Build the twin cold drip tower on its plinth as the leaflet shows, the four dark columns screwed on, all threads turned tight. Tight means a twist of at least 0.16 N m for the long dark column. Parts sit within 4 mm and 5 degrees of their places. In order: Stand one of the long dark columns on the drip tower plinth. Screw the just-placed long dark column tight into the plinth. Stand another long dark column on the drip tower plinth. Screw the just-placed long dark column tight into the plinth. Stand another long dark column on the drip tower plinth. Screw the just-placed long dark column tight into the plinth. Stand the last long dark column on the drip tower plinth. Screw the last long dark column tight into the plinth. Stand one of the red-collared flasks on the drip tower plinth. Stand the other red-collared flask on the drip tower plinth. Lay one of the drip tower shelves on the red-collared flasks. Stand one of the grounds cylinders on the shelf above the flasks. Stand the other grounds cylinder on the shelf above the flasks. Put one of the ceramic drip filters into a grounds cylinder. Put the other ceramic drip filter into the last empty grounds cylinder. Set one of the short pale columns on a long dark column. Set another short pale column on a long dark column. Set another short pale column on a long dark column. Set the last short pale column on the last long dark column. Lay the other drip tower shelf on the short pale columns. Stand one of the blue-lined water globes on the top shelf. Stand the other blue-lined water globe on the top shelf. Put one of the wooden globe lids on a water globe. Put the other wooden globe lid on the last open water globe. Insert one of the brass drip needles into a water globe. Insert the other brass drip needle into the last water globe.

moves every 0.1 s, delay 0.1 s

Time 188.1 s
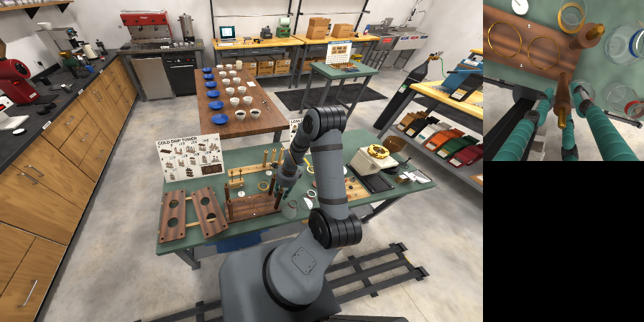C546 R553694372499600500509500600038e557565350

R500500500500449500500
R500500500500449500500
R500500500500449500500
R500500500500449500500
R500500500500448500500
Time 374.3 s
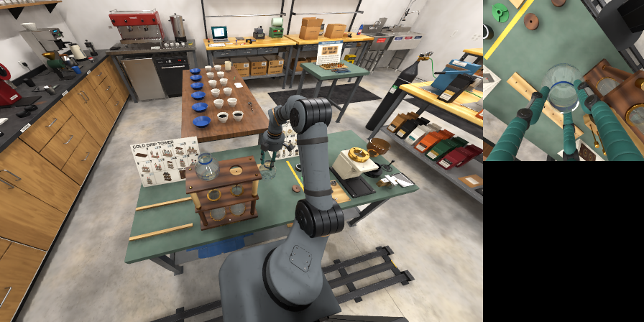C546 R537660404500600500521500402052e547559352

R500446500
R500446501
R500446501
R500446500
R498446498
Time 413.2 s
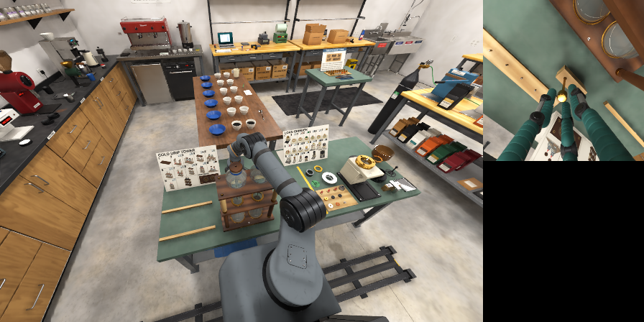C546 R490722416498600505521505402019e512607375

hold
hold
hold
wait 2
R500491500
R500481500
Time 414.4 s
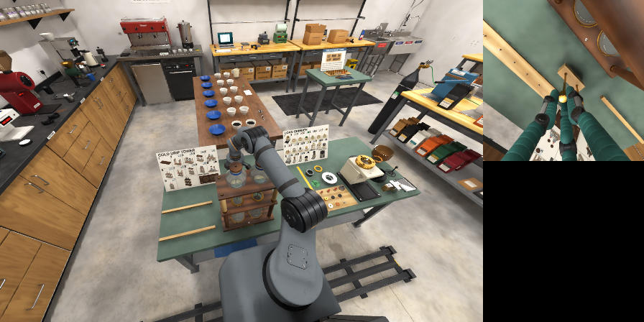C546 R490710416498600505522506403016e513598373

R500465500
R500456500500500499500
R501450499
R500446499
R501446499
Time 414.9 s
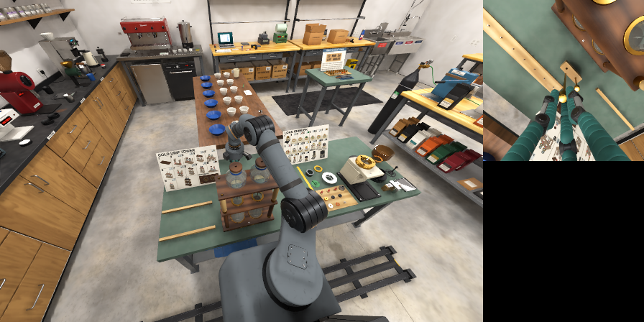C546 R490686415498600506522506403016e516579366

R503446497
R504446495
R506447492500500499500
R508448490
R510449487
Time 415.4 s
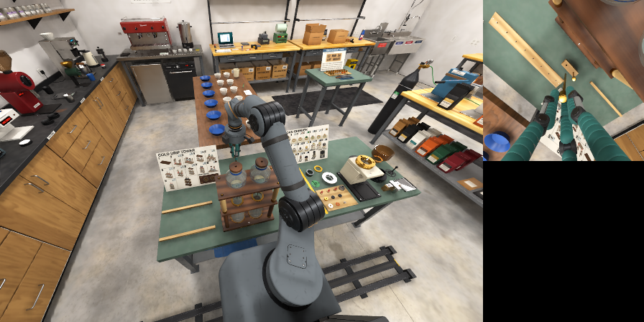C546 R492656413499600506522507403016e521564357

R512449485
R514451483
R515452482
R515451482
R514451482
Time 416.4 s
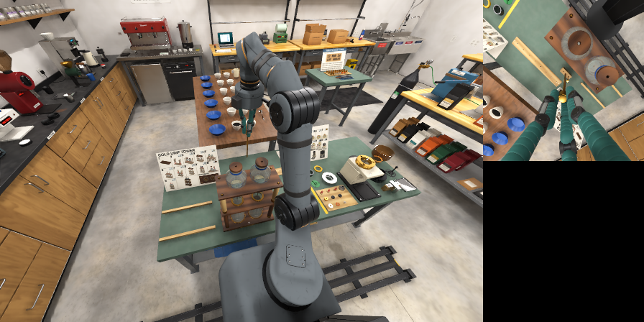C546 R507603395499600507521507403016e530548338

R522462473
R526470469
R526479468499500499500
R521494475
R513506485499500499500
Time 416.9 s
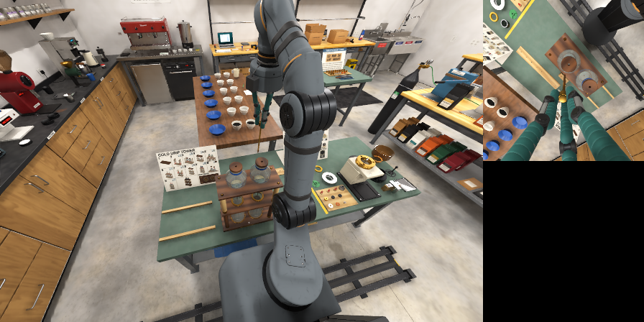C546 R520584379499600508521508403016e536544326

R505507494
hold
hold
R500500500
R500501500
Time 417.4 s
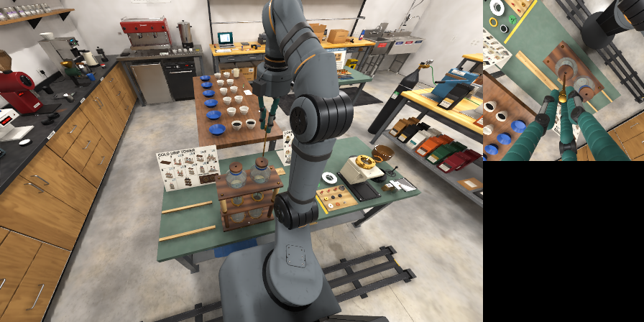C546 R522586376500600507521506402016e537544323

R500507502498500500500
R499514503496500501500
R499515503
R500512502
R500511499e507498494
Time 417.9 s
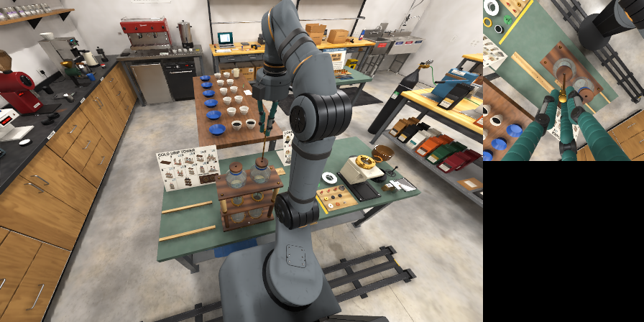C546 R522591377500600502521502402016e538544323

R500515498
R500523499
R500531500
R500534500
R500534499
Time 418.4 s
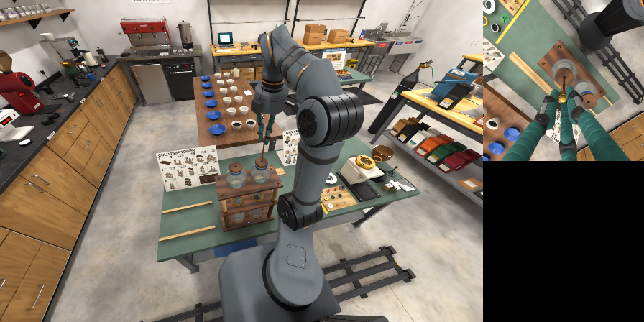C546 R522604376500600503521503402016e541543319

R500534499
R501534499
R501529499
R500522499
R500512499
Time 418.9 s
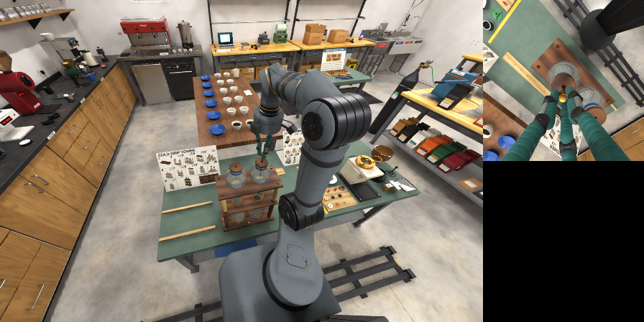C546 R522622376500600503521503402016e542543318

hold
hold
hold
hold
hold
R501507501
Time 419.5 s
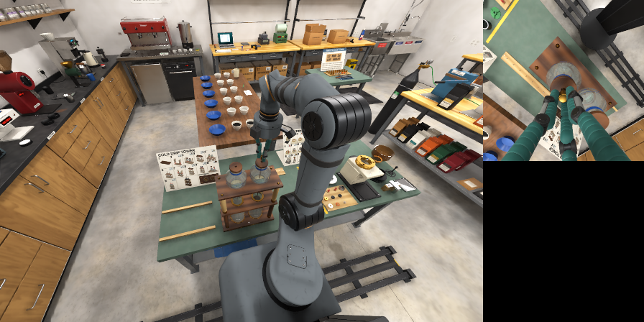C546 R522624376500600503521503402016e542543318

R501514502
R501514501
R500510500
R500505500
hold
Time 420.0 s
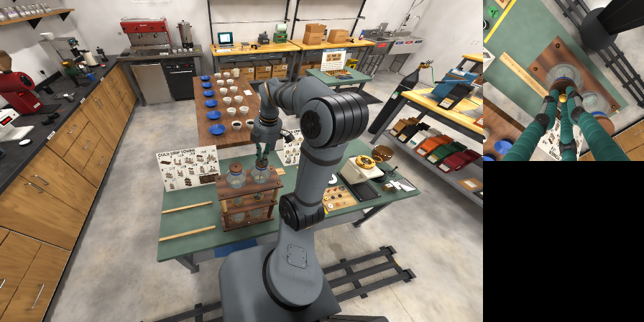C546 R522630377500600503521503402016e542543320

hold
R500501500500500500517
hold
hold
hold
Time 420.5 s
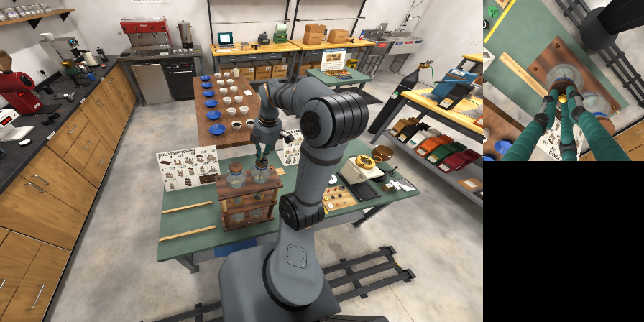C546 R523630377500600503521503402021e542543320

hold
hold
R500495499
R500483499
R496477502
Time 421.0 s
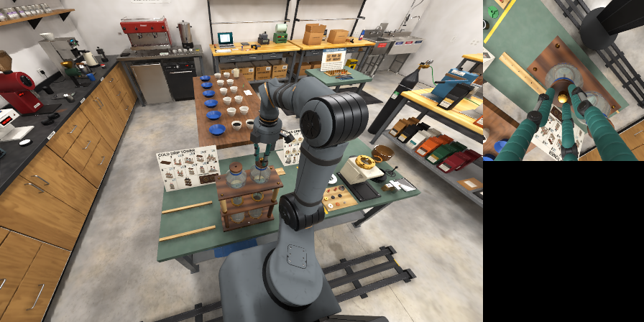C546 R523628376500600503521503402033e542543319

R489478507
R480493514499500500500
R473514521
R469528524
R468531523
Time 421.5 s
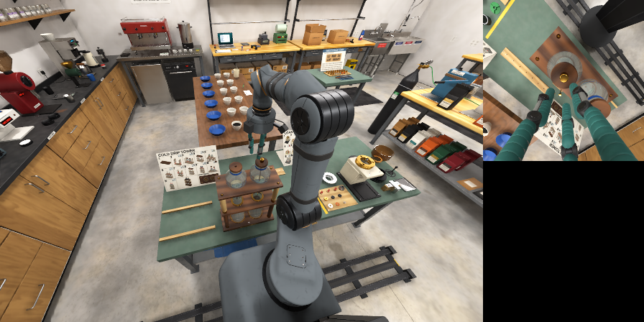C546 R513626383500600502521502402034e534545329

R469532522
R469534522
R470538523
R471539524
R473541523500500501500
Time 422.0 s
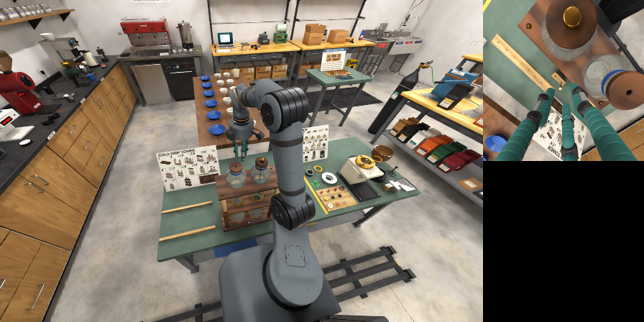C546 R497645395500600501521501402034e520553346

R475543522
R477544521
R478545519
R480547518501500500500
R483548516
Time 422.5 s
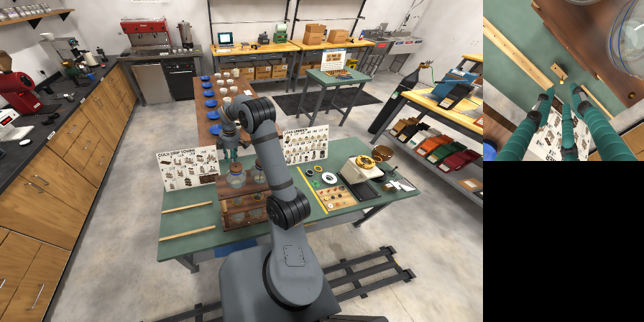C546 R484669406500600500521500402034e507569362

R486550514
R489551512501500501500
R491550509
R494548506
R496542504
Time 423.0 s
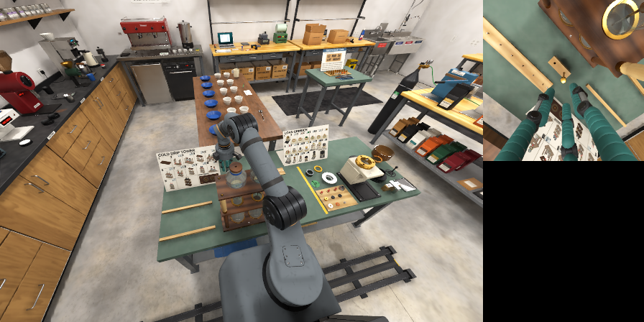C546 R477696412501600499521499402034e499589372

R498531502
R500519501
hold
hold
R500500500
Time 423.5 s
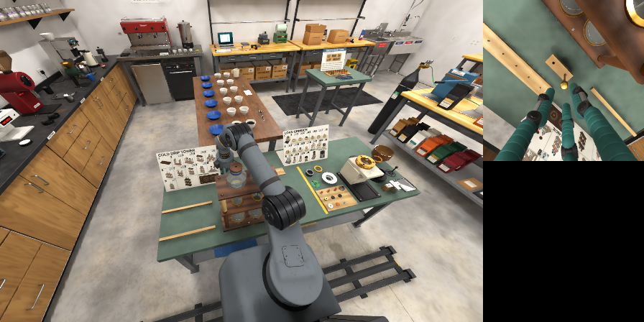C546 R477708413500600500521500402034e498595374

hold
hold
R500509499500500500510
R500518498
R499523499
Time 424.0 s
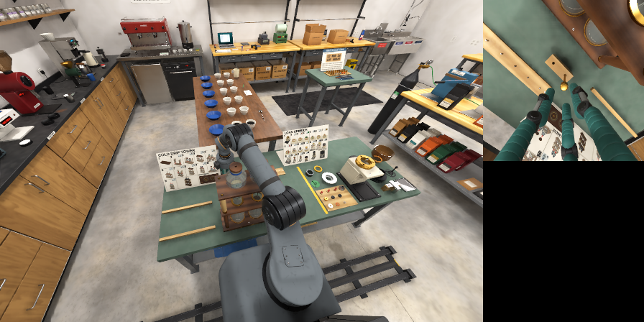C546 R477711413500600500521500402035e498596374

R499525500
R500522500
R500516500
R500509500
hold
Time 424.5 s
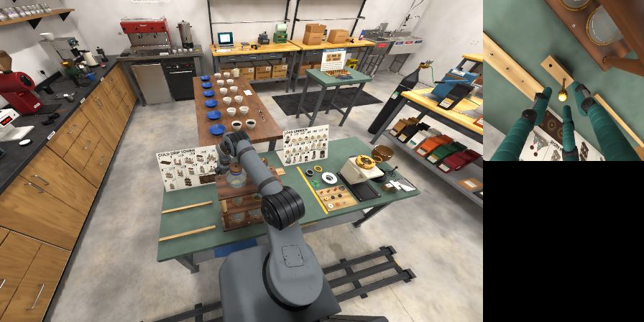C546 R476722412500600500521500402044e496606376

hold
hold
R500501500
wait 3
R500500500500500500465
hold
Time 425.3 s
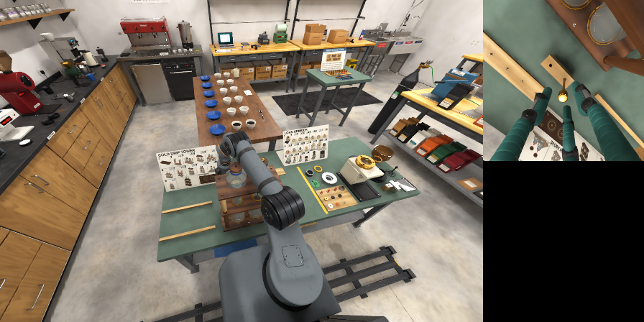C546 R476722413500600501521501402044e497607376

hold
hold
hold
hold
hold
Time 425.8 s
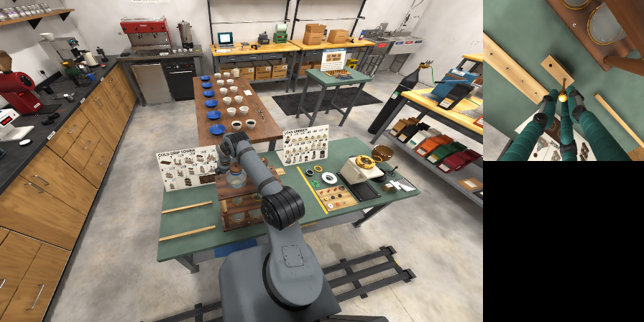C546 R476723413500600501521501402017e497607376

hold
hold
hold
R500491500
R500481500
R500476500
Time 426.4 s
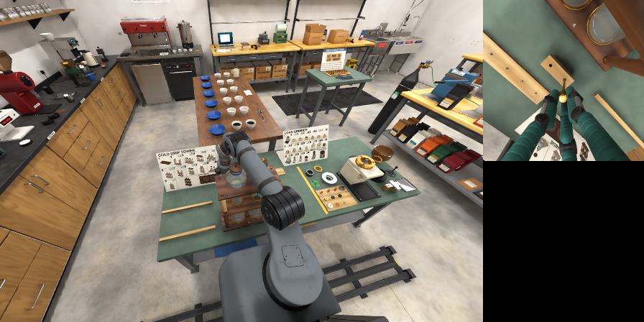C546 R476720413500600501521501402016e497603375

R500476500
R500476500
R500476500
R500472499
R500466500
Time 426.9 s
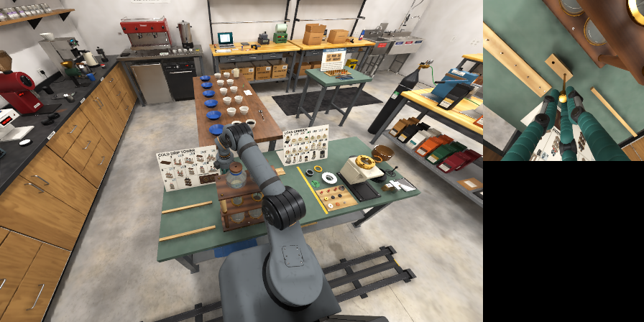C546 R476708413500600501521501402016e498595373

R500458499
R500451500
R500448500500500499500
R500447499
R501447497
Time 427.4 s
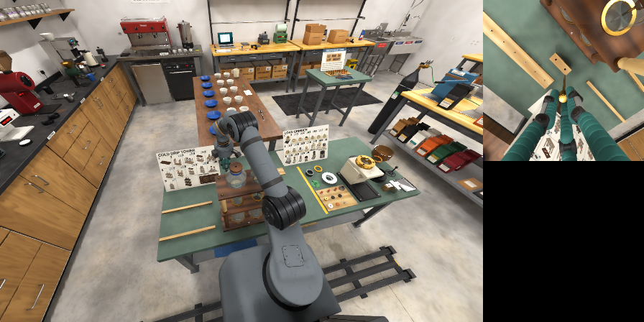C546 R476681413500600502521502402016e502576366

R502447497
R503447494500500499500
R504448492
R504448489
R505449487500500500500
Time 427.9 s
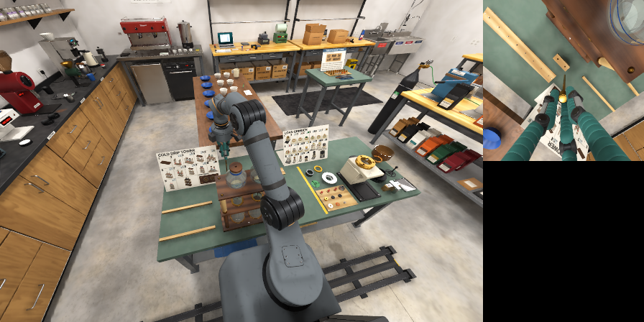C546 R478652410500600502521502402016e506563356

R506450484
R508450482500500499500
R508451481
R508452479
R508452479500500499500
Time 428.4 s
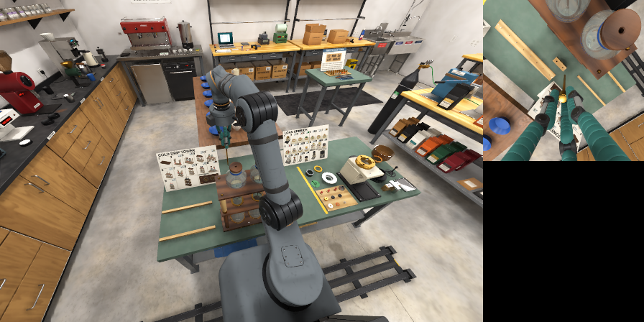C546 R481624400500600504521504402016e511553345

R509452479
R509452478
R509453477
R510457473
R513462468500501498500
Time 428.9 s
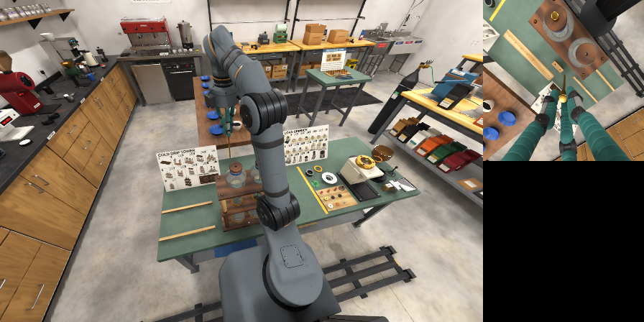C546 R486597388500600505522505402017e513549337

R514469464
R514478463
R511491471
R507503482
R503506493
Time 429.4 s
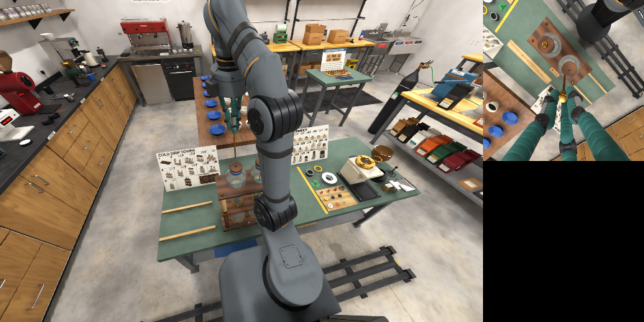C546 R493585371501600506521505402017e518544324

hold
hold
hold
hold
hold
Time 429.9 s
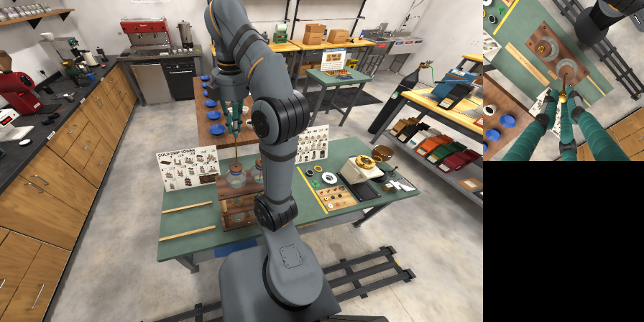C546 R493586370502600505521504402016e518544324

R500500499
R501499499
hold
hold
hold
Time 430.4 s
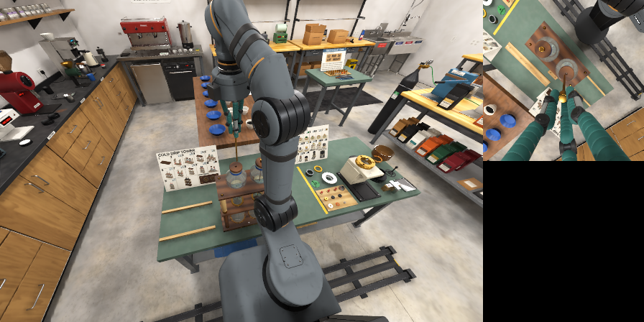C546 R494586369502600505521504402016e518544323

hold
R499508500499500501500
R498515500498500502500
R498515500
R499512500
R499512500
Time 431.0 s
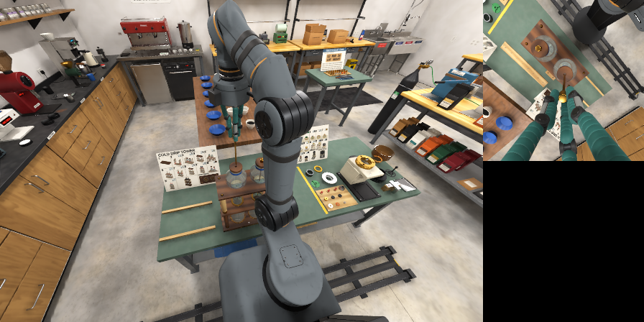C546 R493592369500600503521503402016e520544321

R500515500
R500523500
R501531500500500501500
R501534500
R501535501
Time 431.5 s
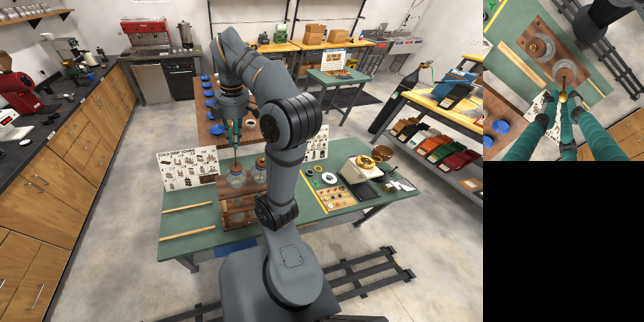C546 R493605369500600502521502402016e523543318

R500535501
R500534500
R500529500
R501522500
R501511500
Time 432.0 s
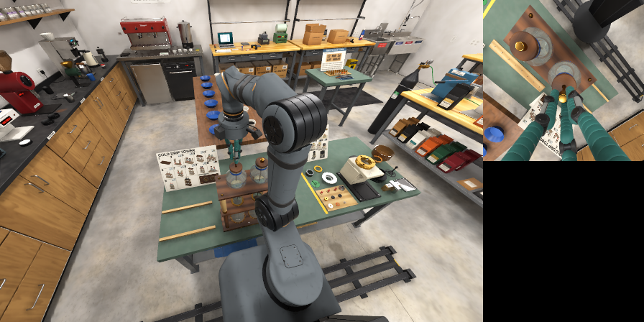C546 R493621370500600502521502402016e523543317

R500503499
hold
hold
R500507500
R501514500
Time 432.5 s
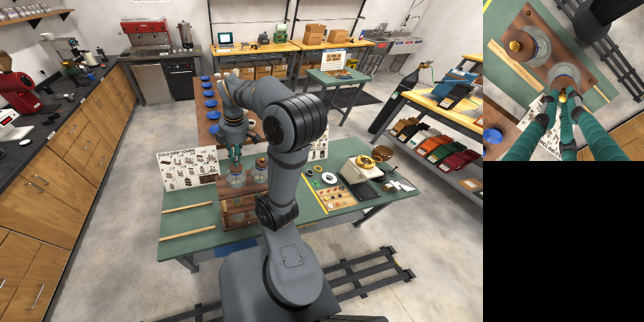C546 R493624370500600503521503402016e523543317

R501514500
R500510500
hold
R500501500
R500501500
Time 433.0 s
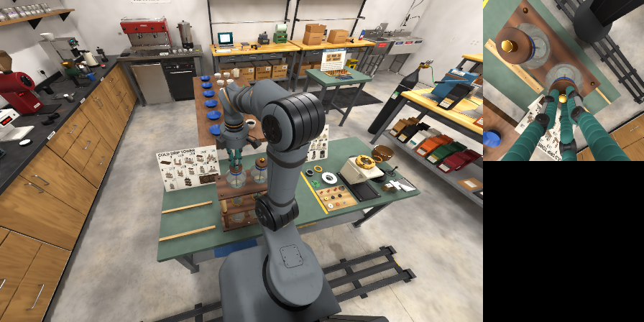C546 R493630370500600503521503402017e523543318

hold
R500501500500500500540
R500501500500500500540
R500501500500500500540
R500501499500500500536
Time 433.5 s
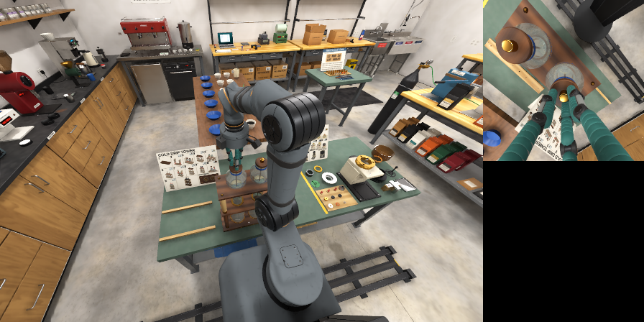C546 R493630370500600503521503402031e523543318

hold
R500502500
hold
hold
R500498500
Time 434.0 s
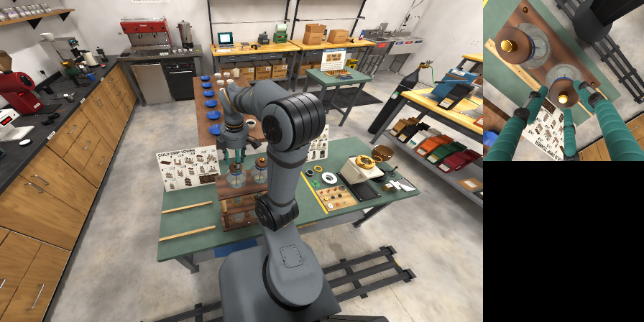C546 R493630370500600503521503402059e523543318

R500489499
R502477500
R510470501
R521471502
R537483505
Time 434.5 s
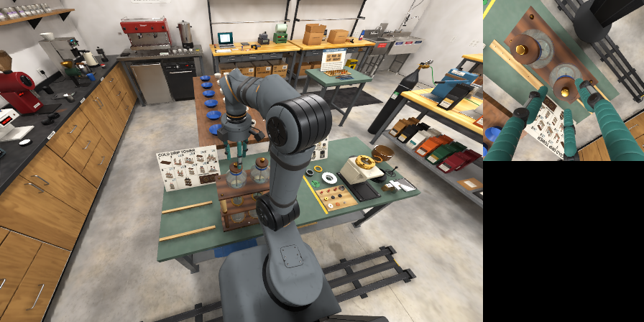C546 R498618370500600503521503402059e527543315

R549497508
R554503509
R554503508
R553503508
R553504508
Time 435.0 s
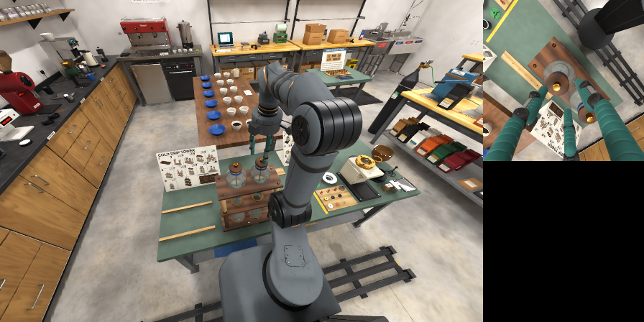C546 R526618374499600503521503402059e538543314

R554504508
R554503508500500499500
R551503507
R547504506
R536504505
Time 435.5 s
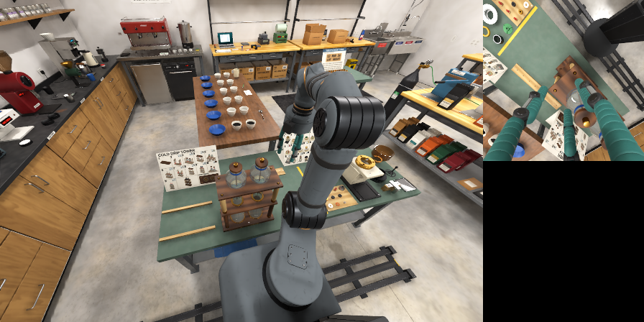C546 R552620378499600503521503402059e547543317

R525503503
R513502502
hold
hold
hold
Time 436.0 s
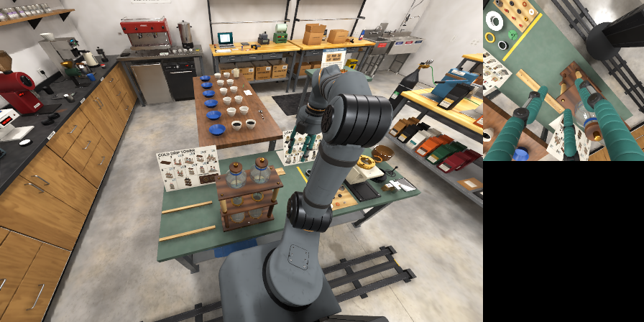C546 R561621380499600503521503402059e552543319

hold
hold
hold
hold
hold
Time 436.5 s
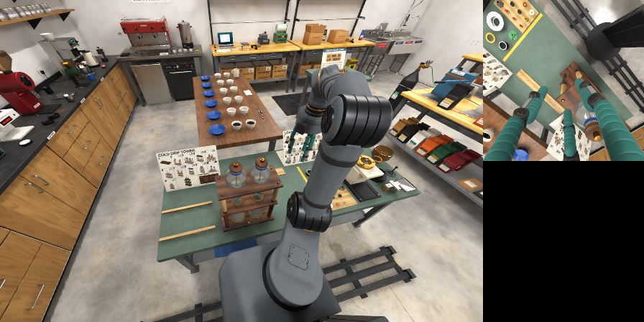C546 R561621380500600503521503402059e552543319

hold
hold
hold
hold
hold
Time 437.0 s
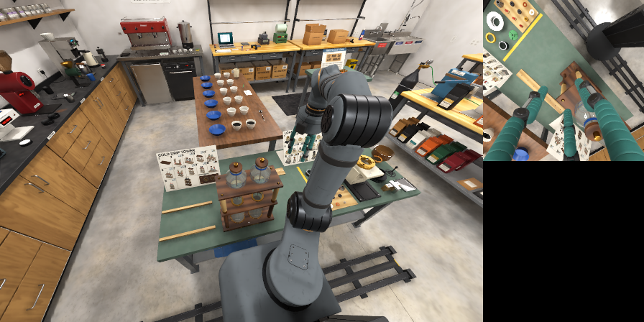C546 R561621380500600503521503402059e551543319

done
